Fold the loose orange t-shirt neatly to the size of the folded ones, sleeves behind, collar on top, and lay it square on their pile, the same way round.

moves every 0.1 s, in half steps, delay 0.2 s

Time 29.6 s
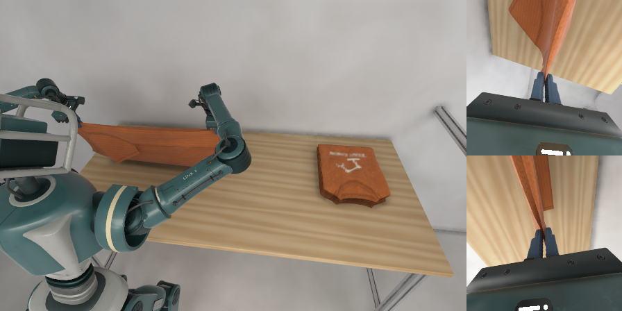C542 R481661471503596527513473595007e498616384 L327661492504596527486527405006e270612427

hold
hold
hold
hold
hold
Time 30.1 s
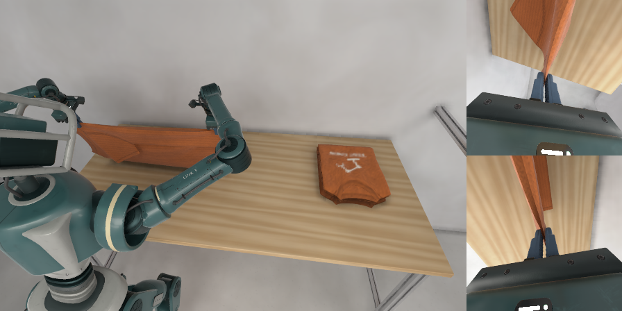C542 R481661471503596527513473595007e498616384 L327661492504596527486527405006e270612426

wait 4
R502498501 L500500503
R502498504501502498500 L500502506502500501500
R502504507 L501508508
R501514508 L501514508
R502522510 L501522511
R502528510 L501526511
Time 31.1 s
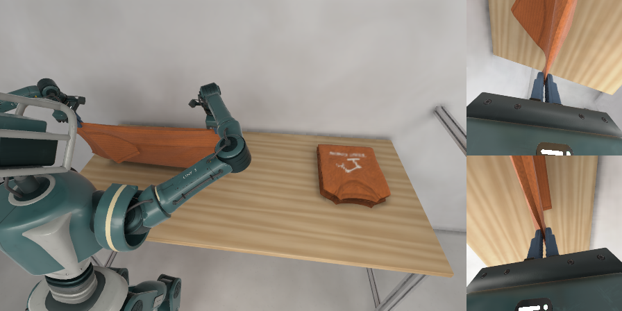C542 R481662472504596527514472595007e498616385 L327662494504596527486528405006e270613427

R502534507 L502532507
R502536501 L499538502
R499538492503500500500 L498540490501500498500
R497538482 L497538482
R498538475 L497536476503500500500
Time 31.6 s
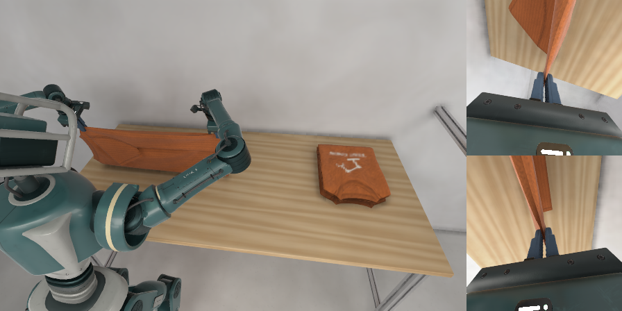C542 R481671473504596527514472595007e499620386 L327671496504596527486528405006e270616429

R496536473503498500500 L495536472503500500500
R496536473 L495534472
R498534472 L495534472
R496532471 L496532471503500500500
R495532469 L497530469e483508486
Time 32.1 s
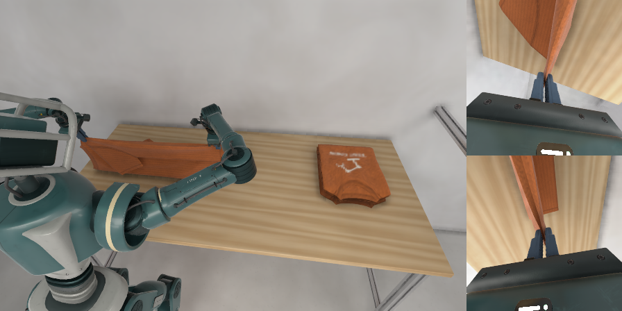C542 R480681467504595530513470594007e503624379 L326681489504596529486530405006e265620426

R496530468 L496530468e489504488
R496530468e509508474 L496530468
R496530468503500500500e509506471 L494530466
R494528466e510512469 L494528466
R496528465 L494528466
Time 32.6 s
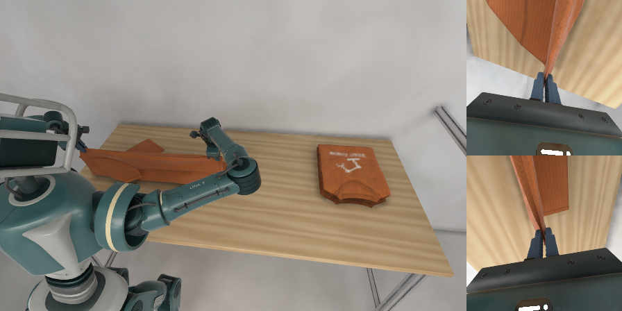C542 R479689458504595530513470594007e506628372 L325690480504595531486531406006e261623422

R496530465 L494528466
R496530465 L494530464
R494528466 L496530465e485522487
R496530468 L496530468e480530486
R496532468 L495530469
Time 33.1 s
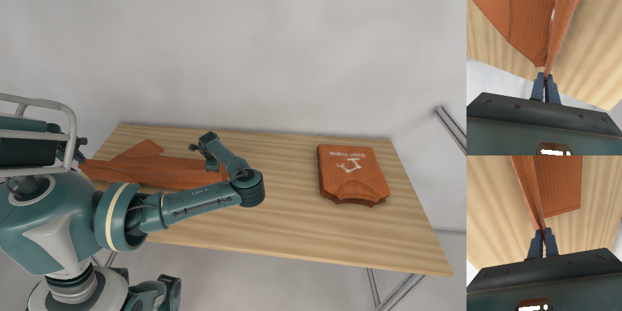C542 R478697449505595531513469594007e508632365 L324698471504595531486531406006e257627419

R496532468497500500500 L493530468
R496532468e503522481 L496530468498500499500
R496530468497500500500e504522477 L496532468497500500500
R496530468 L496532468497500500500
R495530469497500500500 L496530468497500500500e491522489
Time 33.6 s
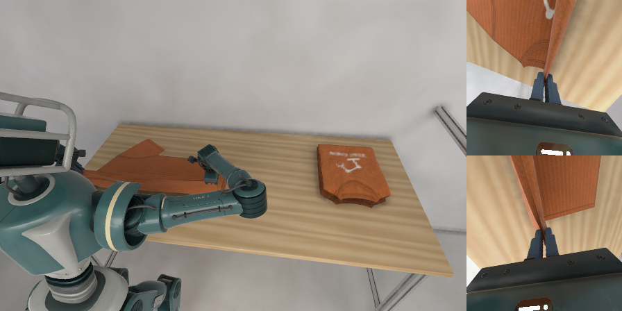C542 R477706440504595530513470594007e509637359 L322706462504595530487530406006e254633416

R496532468 L495530469497500500500
R496532468497500500500 L496530468497500500500
R496530468496500502500 L494530466497500500500
R494528466 L494528466497500500500
R496528465497500500500 L494528466497500500500
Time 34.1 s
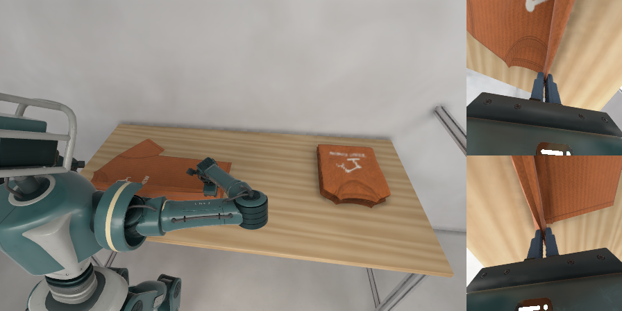C542 R475715431504596528513472595007e509640354 L321715453504596528486528405006e252638413

R496528465e499506489 L496526465e492520488
R496526465e497508479 L496526465
R494524464e498512472 L494524464
R495524462 L494524464
R494522464 L495522462
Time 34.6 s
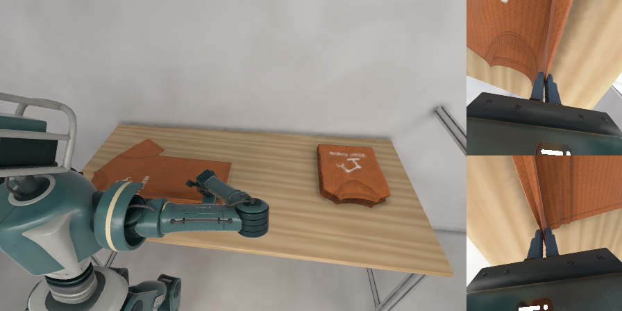C542 R474722422504596526514474596007e509642348 L320722444504596526486526405006e250642410

R494522464 L495522462
R494520466 L496518468
R496516471 L495514472
R495512475e499498486 L497510476
R497508482e500494494 L498508480e495512493
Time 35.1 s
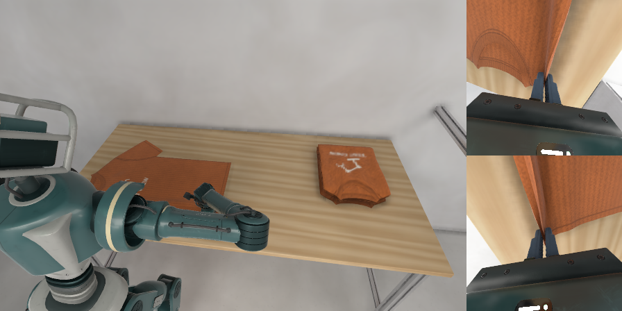C542 R473728412504596526514474595007e508644341 L319728435504596526486527405006e249645407

R499506489 L499508489
R498504493 L498506493
R498500499 L500502497498500499500
L500500500
hold
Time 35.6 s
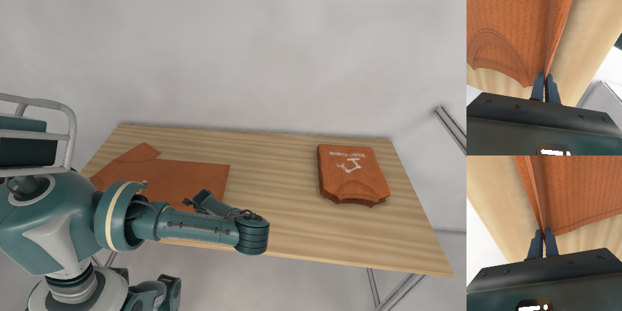C542 R472730409504596526514474595007e508643339 L318730431504596526486526405006e248646405

hold
hold
hold
R500500500500500500511 L500500500500500500512
hold
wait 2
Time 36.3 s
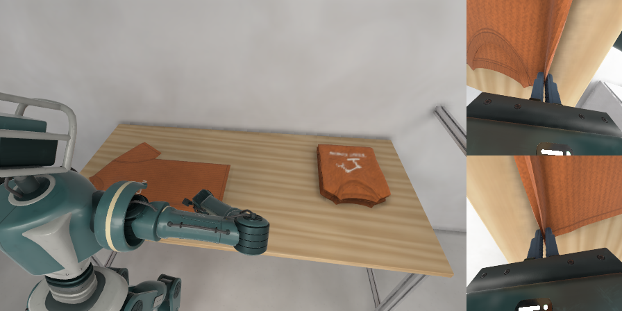C542 R472730409504596526514474595007e508643339 L318730431504597526486526404013e248646405

hold
hold
hold
hold
R500500500500500500512 L500500500500500500512
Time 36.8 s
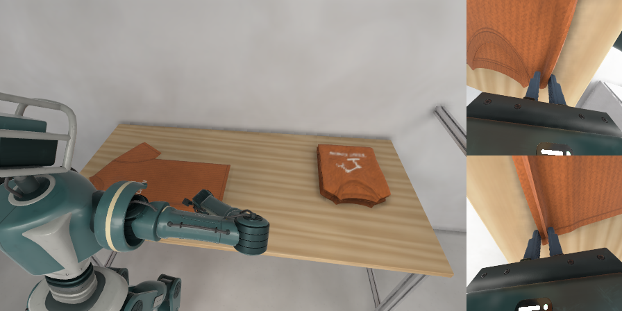C542 R472730409504596526514474595018e508643339 L318730431504597526486526404018e248646405

hold
hold
hold
R500500500500500500512 L500500500500500500512
hold
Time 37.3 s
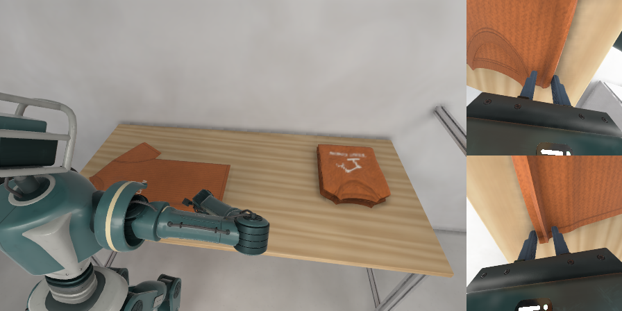C542 R472730409504596526514474595030e508643339 L318730431504597526486526404030e248646405

hold
hold
R500500500500500500508 L500500500500500500508
hold
hold
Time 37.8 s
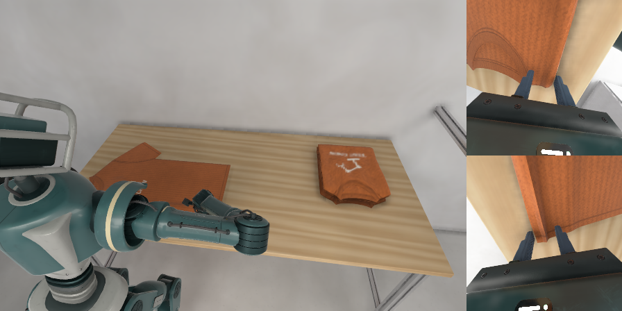C542 R472730409504596526514474595046e508643339 L318730431504597526486526404046e248646405

hold
R500498500499500502510 L500500500500500500510
R500494497
R501494498497500500500
hold
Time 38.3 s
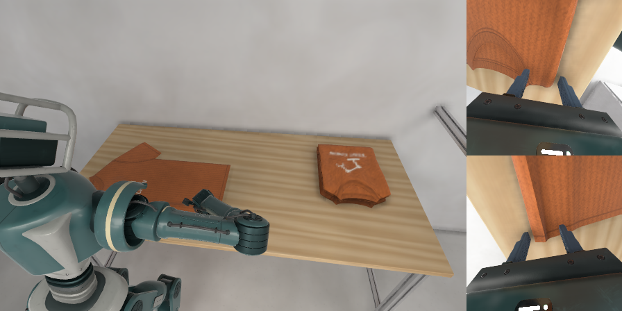C542 R472729408503597525514474596060e508643339 L318730431504597526486526404060e248646405

hold
hold
R499498502497500500500 L500492500495500503500
R499494502492500501500 L501486498486500504500
R499490502485500503500 L501484498482500503500
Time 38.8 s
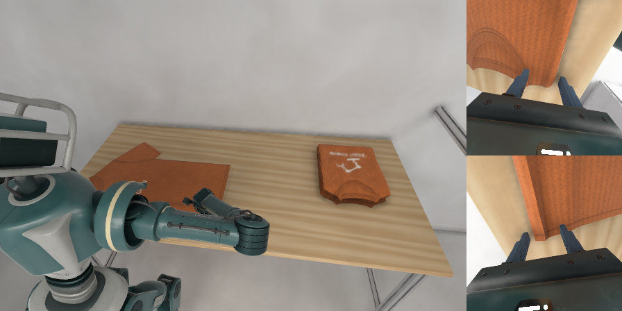C542 R472729408503597524514476596060e508643340 L318729431503597524486524404060e248646406

R500484500482500503500 L500482500482500503500
R500480503479500503500 L500478503479500503500
R500476503476500503500 L500476503478500505500
R500470506479500503500 L500472506482500503500
R501466508486500501500 L501470508486500501500
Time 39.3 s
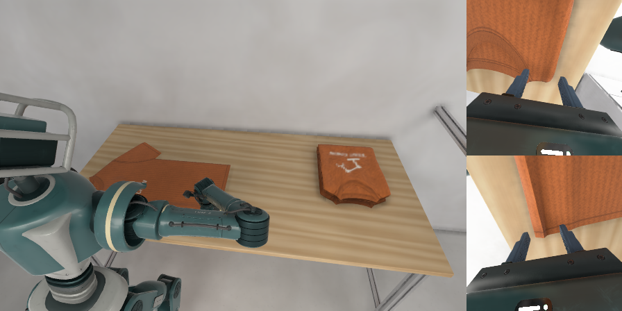C542 R472724409501600506514494599060e509643347 L318724431500600505486505401060e250644409

R501466517492500501500 L501466517489500501500
R504464527492500501500 L505464528493500502500
R506464539 L507466538496500502500
R505466546497500500500 L507468545496500502500
R506472549 L507470548
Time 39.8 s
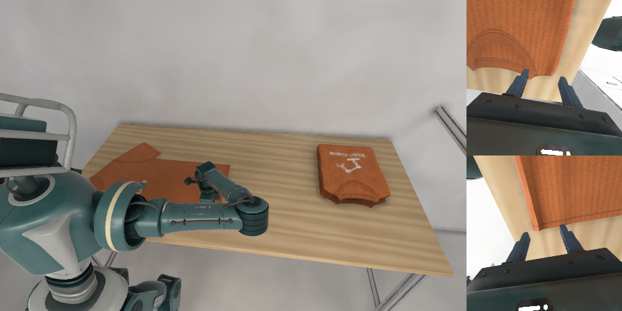C542 R473714415499600496514504599060e509641354 L319714437499600496486496401060e252640413

R507476548 L508476546
R507478548 L508480549503500500500
R506480549503502500500 L507482550
R507482550504500498500 L509482552503500500500
R507484553504500498500 L509484552506500500500
